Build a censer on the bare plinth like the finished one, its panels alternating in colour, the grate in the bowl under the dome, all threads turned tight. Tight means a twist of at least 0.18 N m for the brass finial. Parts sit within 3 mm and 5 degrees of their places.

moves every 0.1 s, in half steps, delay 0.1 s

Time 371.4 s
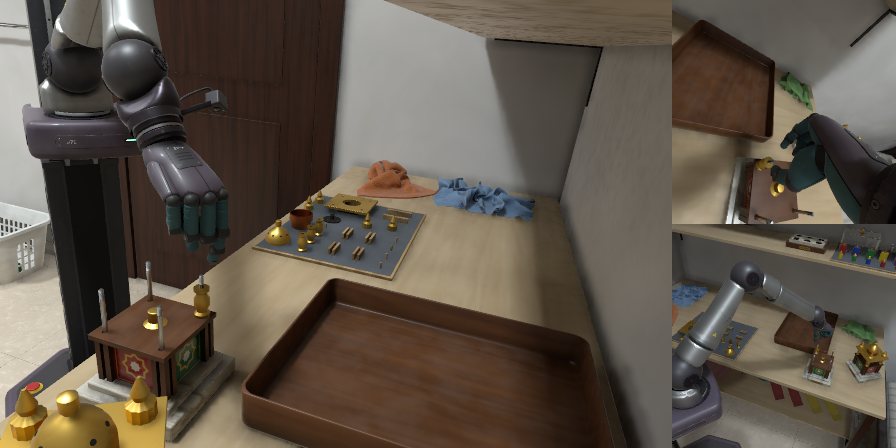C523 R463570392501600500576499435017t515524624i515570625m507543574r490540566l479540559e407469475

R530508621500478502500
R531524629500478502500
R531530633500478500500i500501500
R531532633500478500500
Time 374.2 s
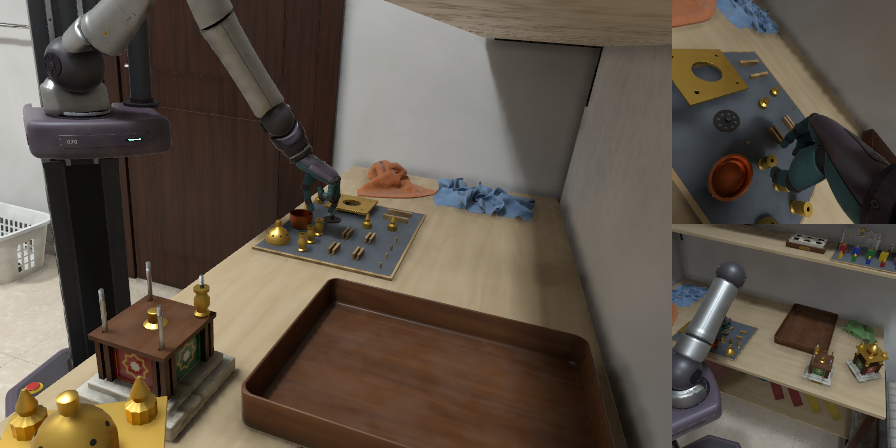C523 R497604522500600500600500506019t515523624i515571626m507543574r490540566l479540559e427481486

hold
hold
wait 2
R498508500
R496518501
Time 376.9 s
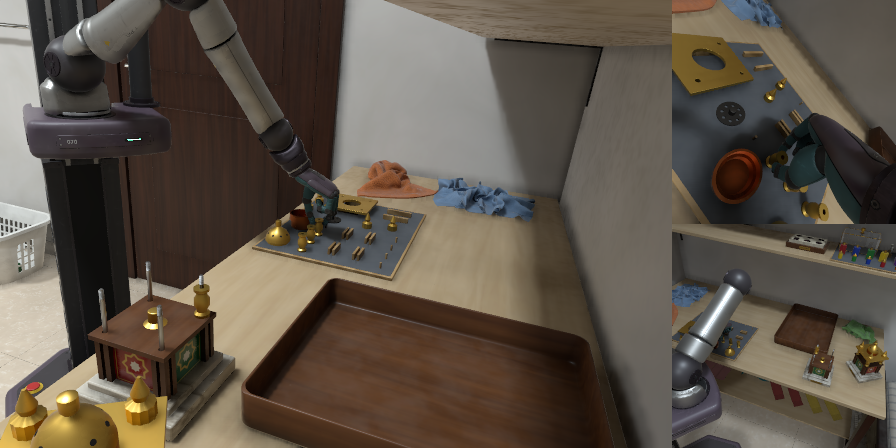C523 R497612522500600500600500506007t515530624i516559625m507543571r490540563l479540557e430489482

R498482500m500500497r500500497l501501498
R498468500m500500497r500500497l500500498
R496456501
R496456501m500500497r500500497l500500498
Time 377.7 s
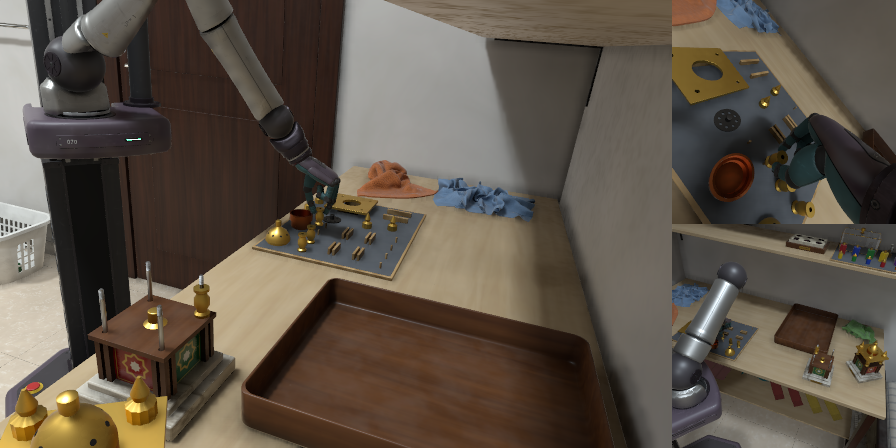C523 R497604522500600500600500506007t515530624i516559626m507544566r490540558l479540553e427482486

hold
R496478499m500501499r499501499l500501499
R493458493e477466511
R483442468500506500500
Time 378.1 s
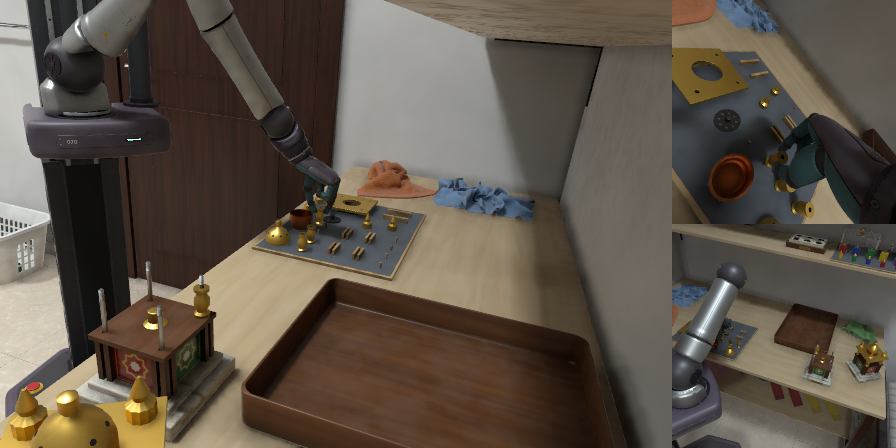C523 R497603521500600500600500506007t515530624i516559626m507544563r490541556l478542551e426479487

R469440438500512500500r500502500
R458448407500518500500
R449456388500522500500
R444464381500522500500
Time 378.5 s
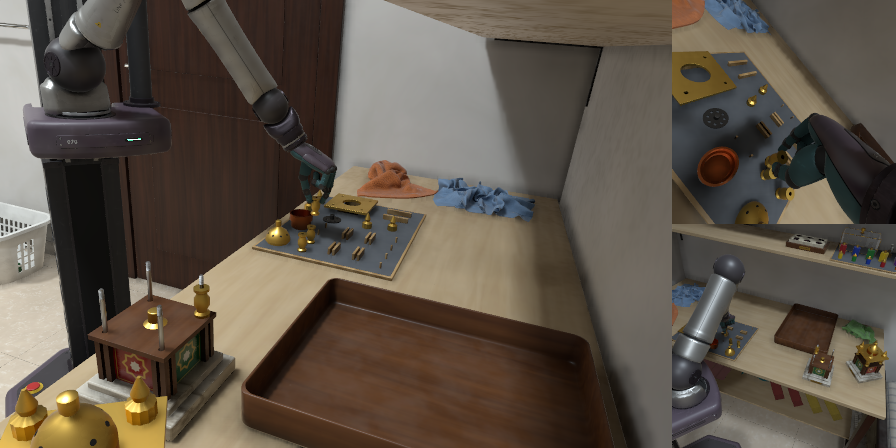C523 R493594511500600500600500499007t515530624i516559626m507545563r490543556l478542551e416470484

R444466377500524500500
R442468375500524500500
R444468375500524500500
R442468375500524500500
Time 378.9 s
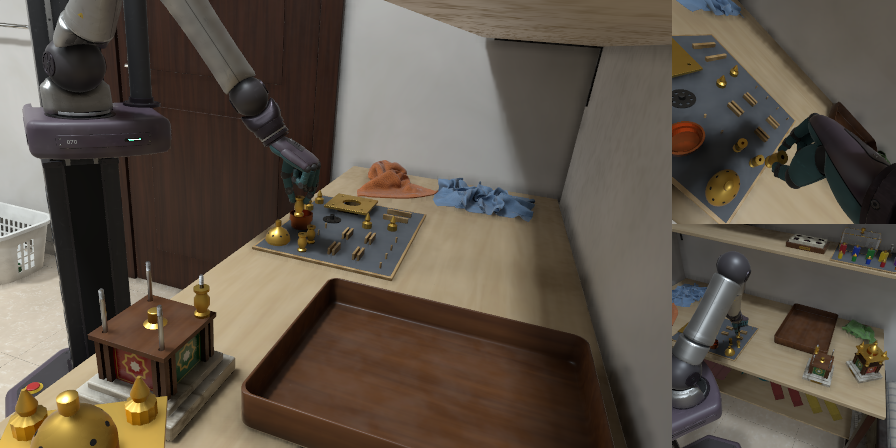C523 R485589493500600500599500487007t515530624i516559626m507545563r490543556l478542551e407466480

R444468377500522500500
R442468375500524500500
R444466375500522500500
R444466375500520500500
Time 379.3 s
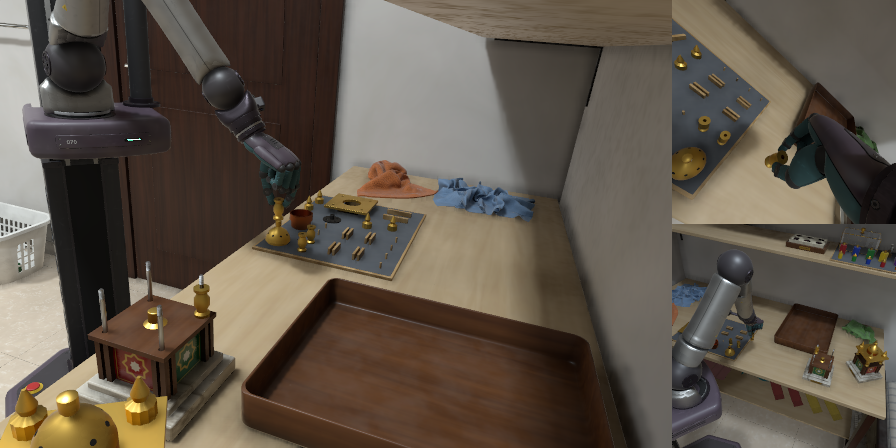C523 R476584473500600500597500474007t515530624i516559626m507545563r490543556l478542551e397461477

R444466375500516500500t502512497
R444468375498512500500
R442468375498510500500
R442468375498508500500e475492497
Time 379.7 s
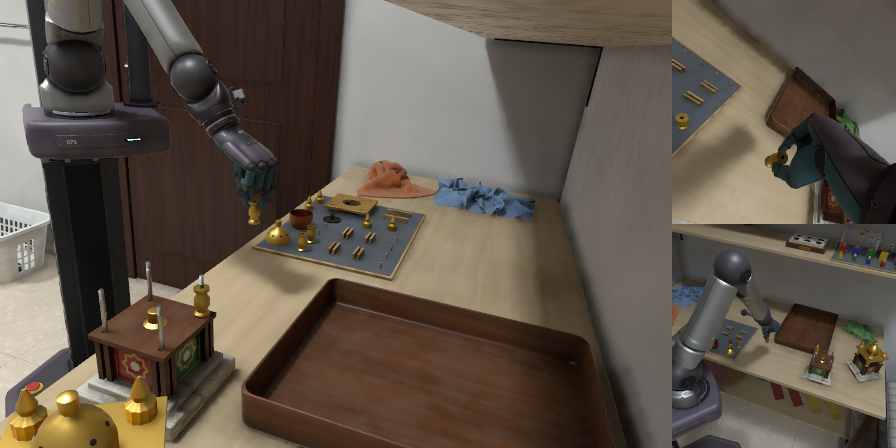C523 R466578449500600500593500464007t516530624i516560626m507545563r490543556l478542551e388457477

R442466375500506500500e483496494
R444466375500506500500e487500492
R444466375500506500500e490504483
R444468375500506500500e491510479
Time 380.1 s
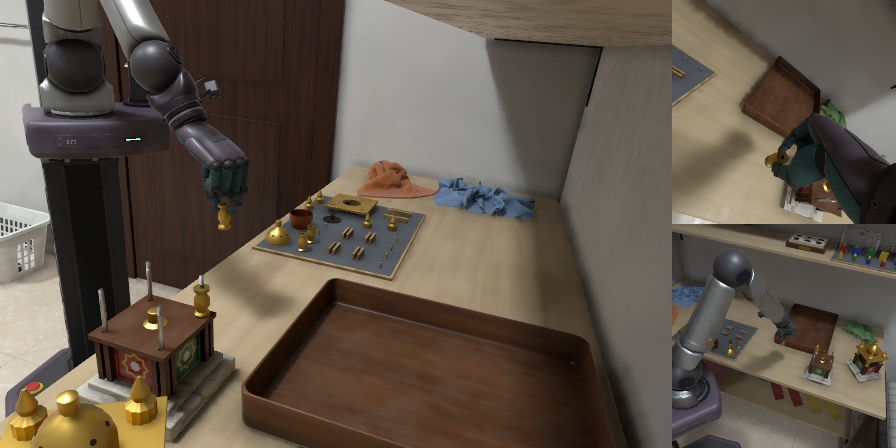C523 R459574431500600500592500461007t516530624i516560626m507545563r490543556l478542551e385457476

R442468377500506500500e492512473
R444468377500506500500e493516469
R444468381500506500500e495518464
R451480396500506500500e497522462
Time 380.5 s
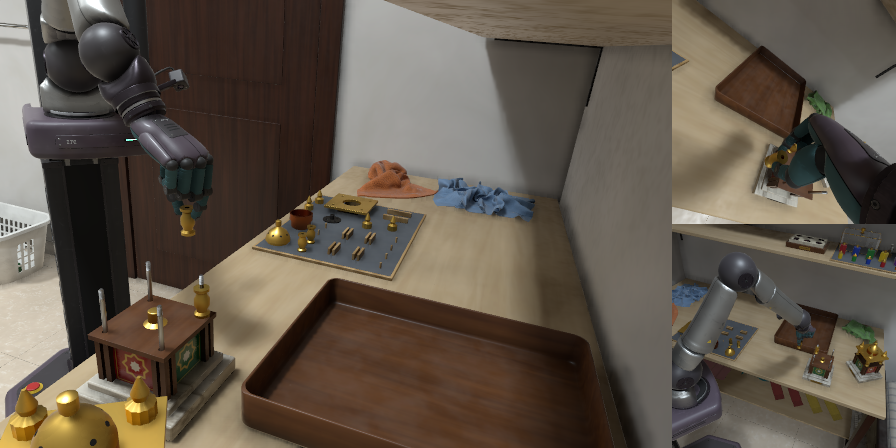C523 R449568408500600500590500457007t516530624i516560626m507545563r490543556l478542551e384459471

R462494417e497524464
R474516447e499524466
R486528474
R493526491
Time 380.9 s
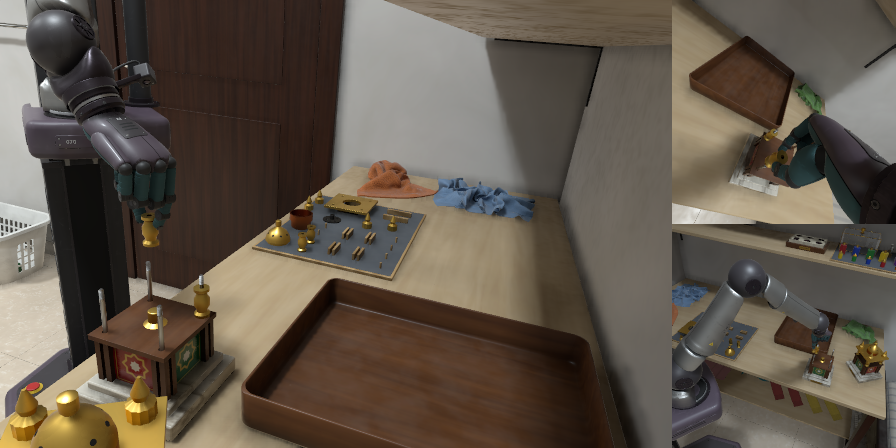C523 R443568395500600501590500455007t516530624i516560626m507545563r490543556l478542551e383463465

hold
hold
hold
hold
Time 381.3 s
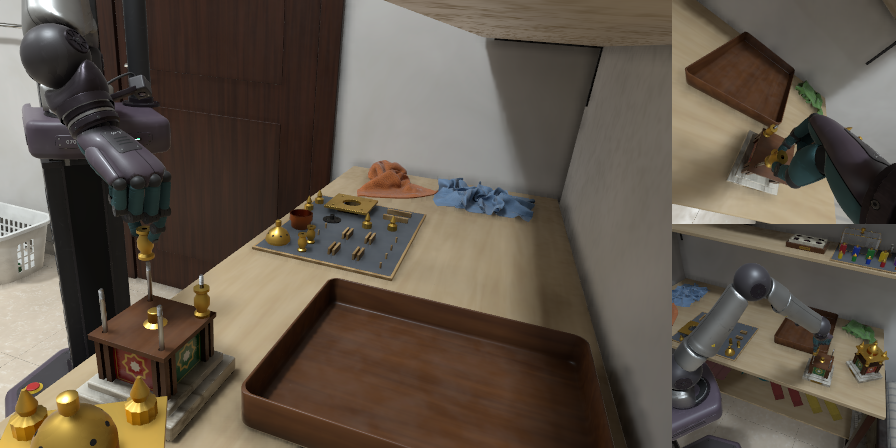C523 R442571394500600500589500455007t516530624i516560626m507545563r490543556l478542551e383464464

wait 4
R500500500
R500504500498500500500
R500508502
R500508502
R498510502
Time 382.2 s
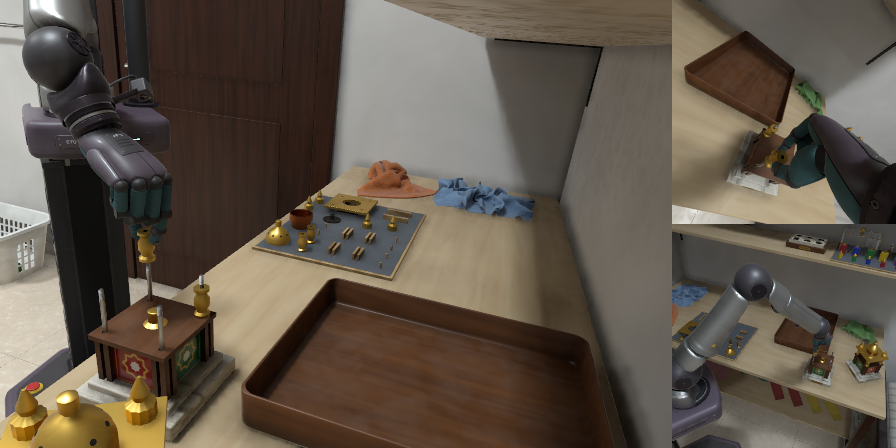C523 R443572394500600499590500455007t516530624i516560626m507545563r490543556l478542551e383464463

R498510500
R498510500
R498510500
R498508502
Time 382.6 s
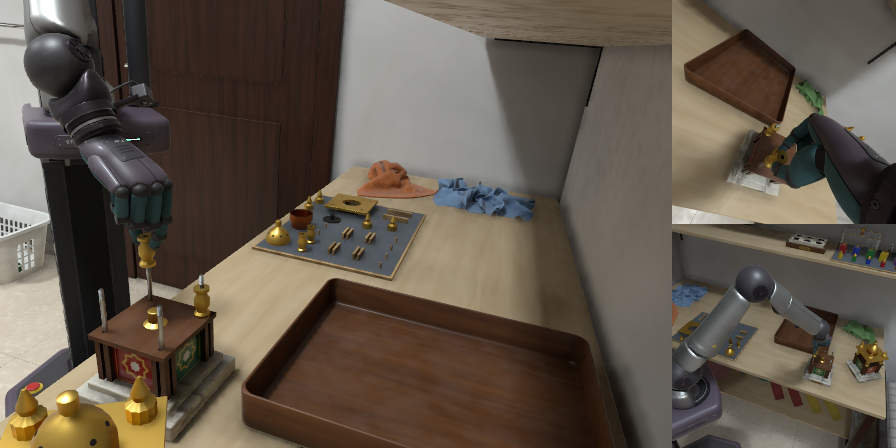C523 R443574394500600499590500455007t516530624i516560626m507545563r490543556l478542551e383465462

R498504502
hold
hold
R498508500
R498518500
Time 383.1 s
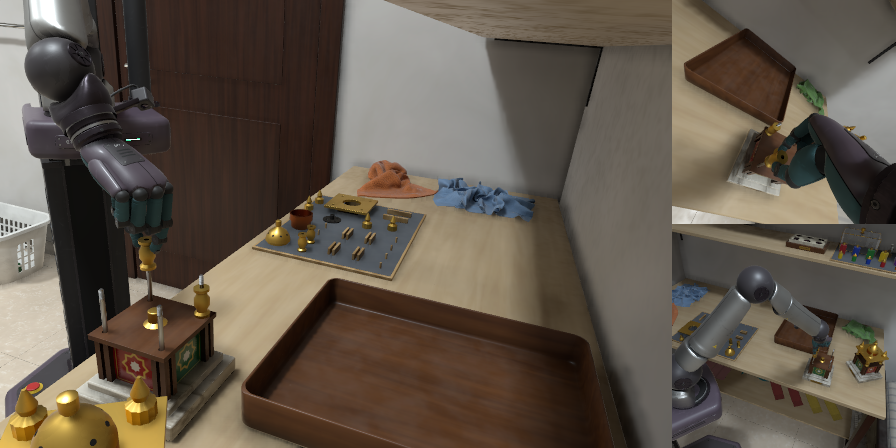C523 R443574394500600499589500455007t516530624i516560626m507545563r490543556l478542551e383465462

R498534500
R498544502
R498552502
R498552502
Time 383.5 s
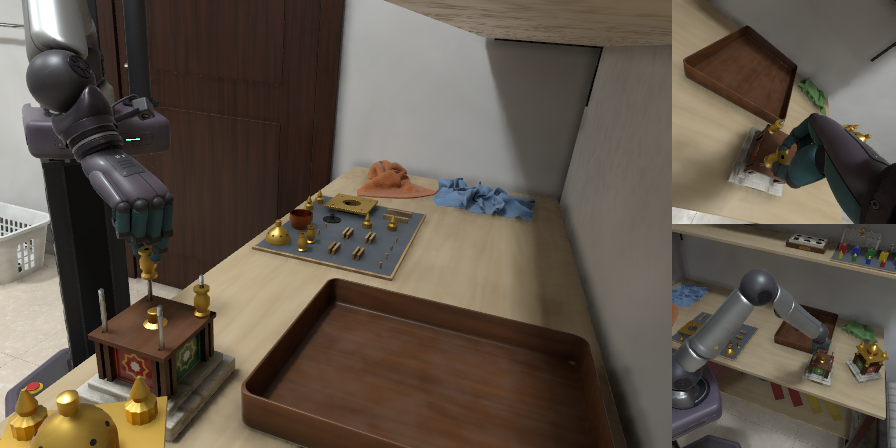C523 R443580394500600499590500456007t516530624i516560626m507545563r490543556l478542551e383469457

R498542500
R498530500
hold
hold
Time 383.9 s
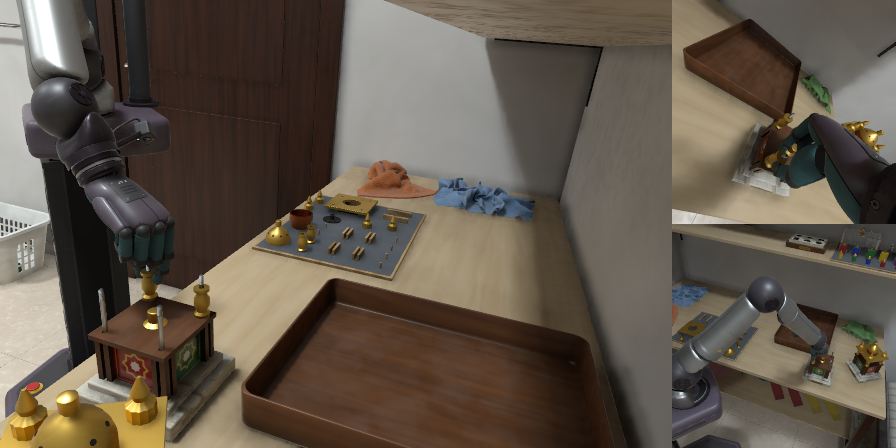C523 R443587394500600500590500455007t516530624i516559626m507545563r490543556l478542551e382472454

hold
Rt500509497i501492497
Rt500503499i500497499
Rt500499500i500501500
R498500502t500497500i500503500
Rt500495500i500505500
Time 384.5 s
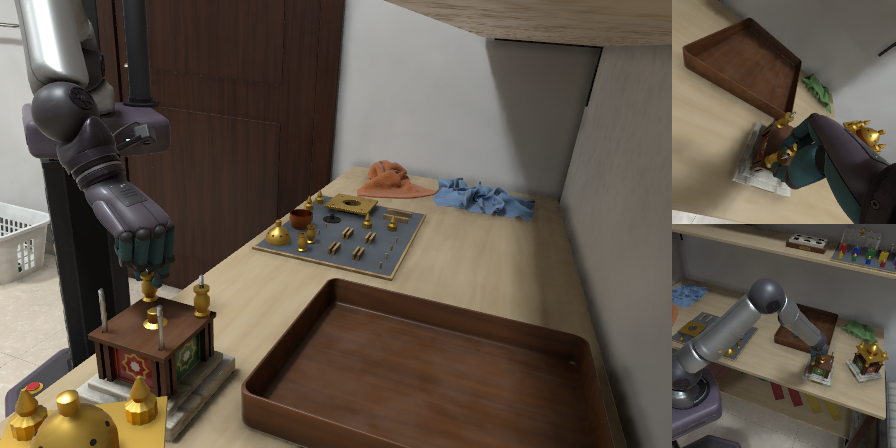C523 R443588394500600499589500455009t517529624i516560626m507545563r490543556l478542551e382472453

Rt499492500i499511500m500499505r500498503l500498504
Rt499496500i499508500m500499504r500499503l500499503
Rt499500500m499499509r500498507l501498506
Ri500500499r500500504
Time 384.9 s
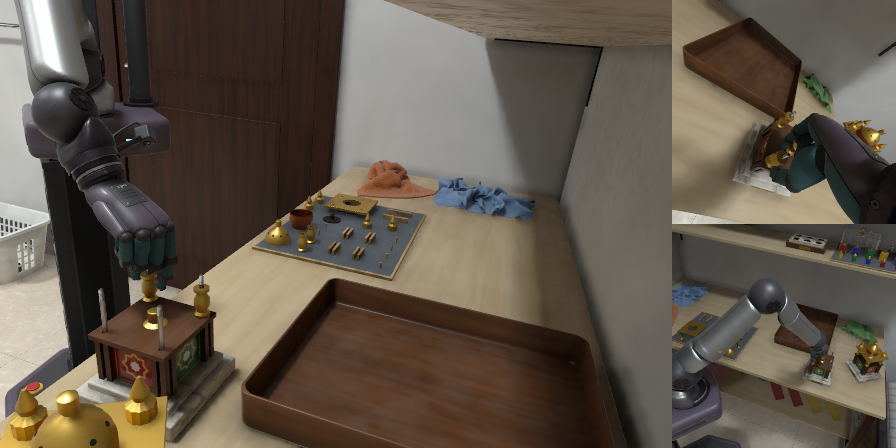C523 R443588394500600499589500455019t516522624i515569626m507544566r490542559l478540553e382472453

Ri500499500m500500503r500500504l500500503
Ri500499500m500500502r500500502l500500502
Rm500500502r500500502l500500502
Rl501499502
Rr500499501
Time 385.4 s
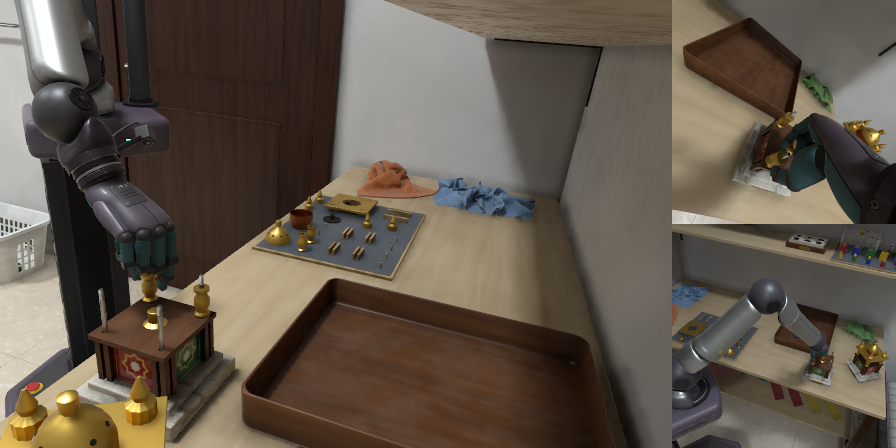C523 R443588394500600499589500455017t515524624i515570626m506543573r490541565l479539559e382472453

Rr500499501
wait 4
R498478502
R498454502
R501420506
R504398512e513448565
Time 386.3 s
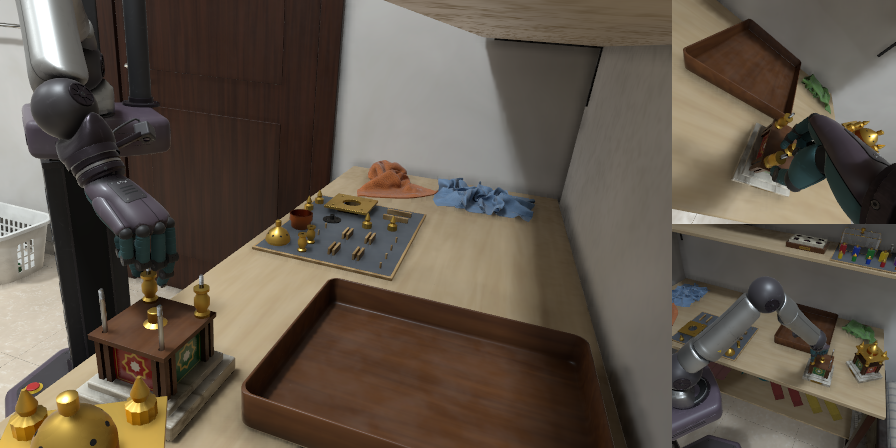C523 R443585394500600500590500455017t515524624i515570626m506543573r490540566l479539559e382471455

R513402533e513446573
R525422559500498500500e510450571
R537462590500496500500e509462559
R546496609500494500500t500499500i500501500e509472547
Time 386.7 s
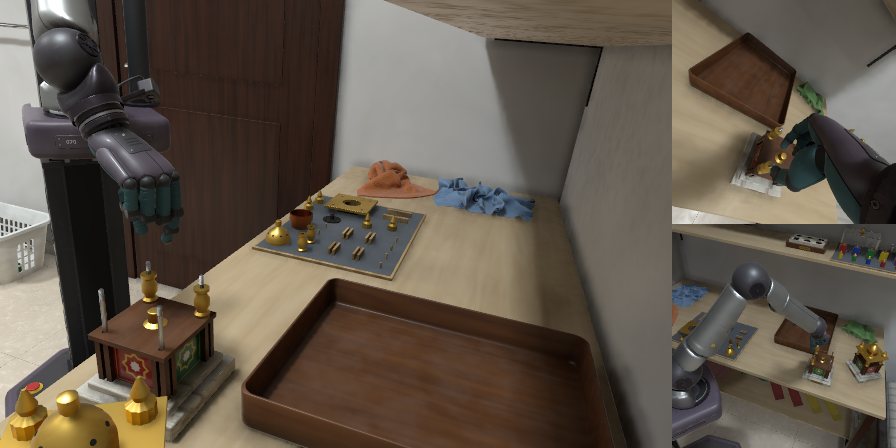C523 R445569400500600499590499456017t515524624i515570626m506543573r490540566l479539559e384460469

R550522620500492500500e509482535
R550532624
R550534624500494500500
R550534624500494500500t500499500
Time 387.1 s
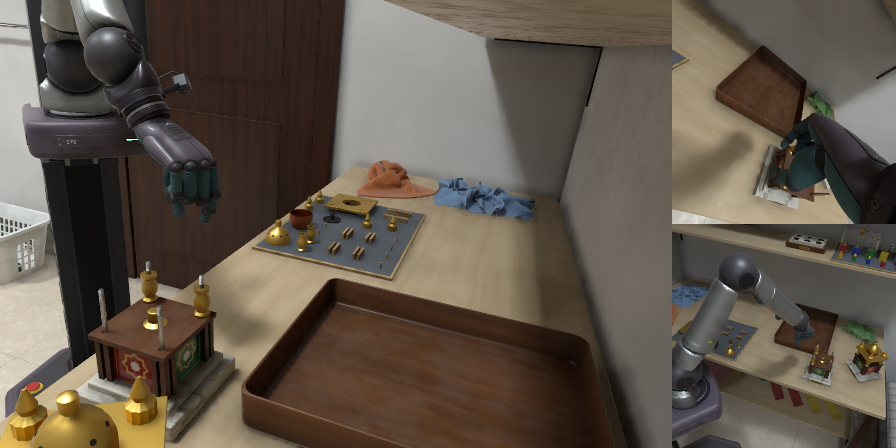C523 R453571416500600499591499459019t515523624i515571626m506543574r490540566l479539559e385458473

R550534624500494500500
R552534624500492500500
R552534624
R552534624502492500500m500500501
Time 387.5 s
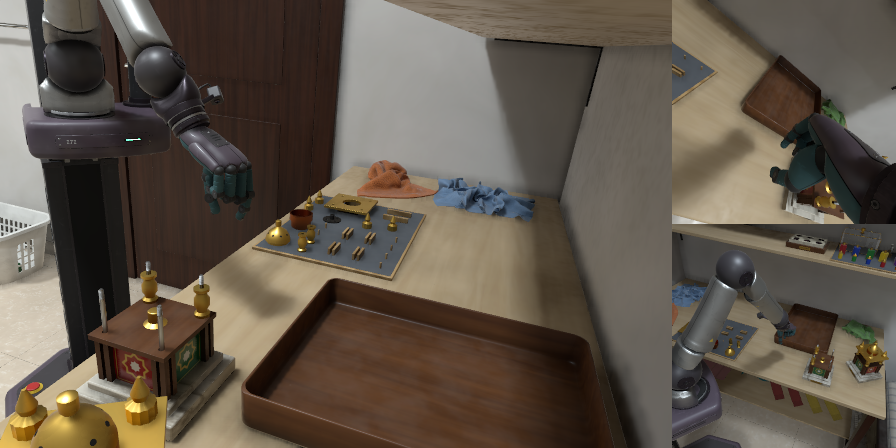C523 R462577437500600499592500462019t515523624i515571626m506543574r490540566l479539559e387458475

R550534624502488500500
R550534624500482500500e529528474
R550532624500476498500e534532473
R550532622500474498500e543534478
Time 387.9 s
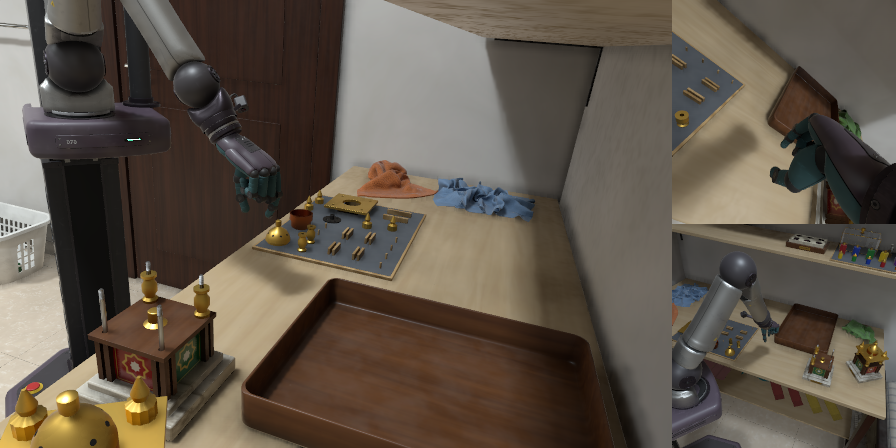C523 R472584460500600499595500469019t515523624i515571626m506543574r490540566l479539559e393462472

R550532624502472500500e555536488
R552534624502474500500e562538497
R552534624500474500500e567540504
R552534624500474500500
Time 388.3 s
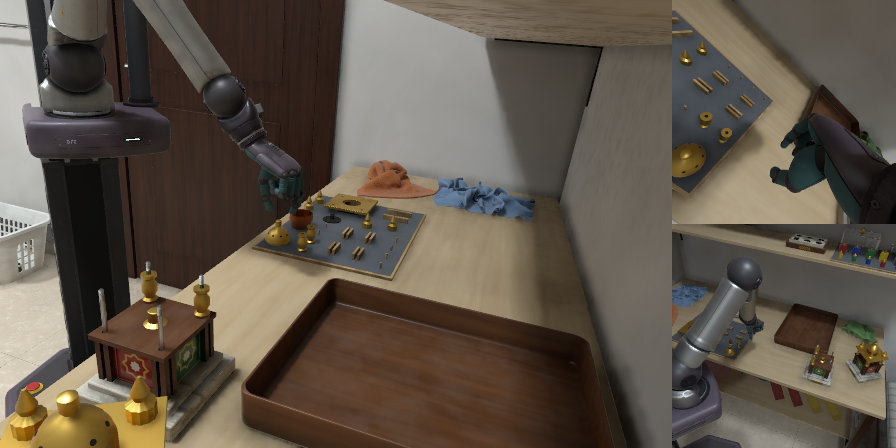C523 R479589477500600500598500482019t515523624i515571626m506543574r490540566l479539559e399466471

R550532624500474500500
R550534620500474500500
R544538607502478498500
R535542586502482498500
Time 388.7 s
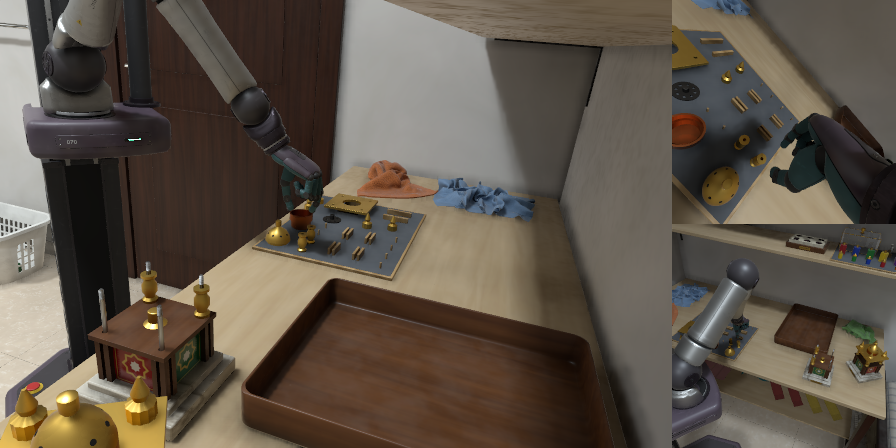C523 R488595498500600500600500497019t515523624i515571626m506543574r490540566l479539559e412472475

R522544555502488498500
R511542531
R502530512
R499516504
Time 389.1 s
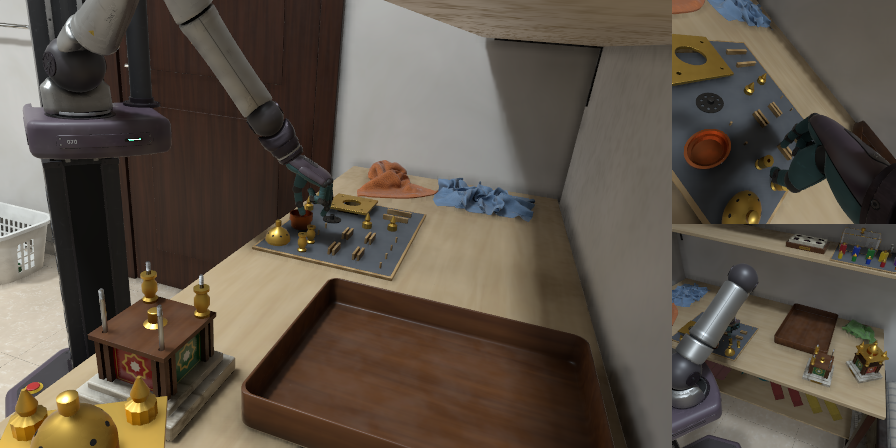C523 R493603509500600500600500506019t515523624i515571626m506543574r490540566l479539559e421482474

hold
hold
hold
hold
hold
